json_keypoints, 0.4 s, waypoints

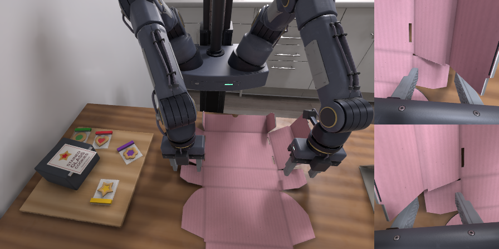R 607 -82 37, 0 5 -100, -1 100 5, 60. L 603 239 38, 0 -5 -100, -1 100 -5, 60. Base. Camera 931 -27 563, -68 -10 -72, -9 99 -4
{"right": {"points": [607.0, -87.5, 156.8, 607.2, -121.6, 35.0, 606.7, -42.0, 38.8]}, "left": {"points": [602.9, 245.2, 157.7, 603.0, 278.6, 35.8, 603.8, 199.2, 40.0]}, "base": [0.0, 0.0, 0.000]}

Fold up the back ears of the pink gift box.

{"right": {"points": [606.7, -78.0, 141.4, 607.0, -109.6, 19.0, 606.6, -30.1, 24.4]}, "left": {"points": [602.4, 234.6, 141.5, 602.5, 266.2, 19.1, 603.4, 186.9, 24.5]}, "base": [-0.1, 0.0, 0.000]}
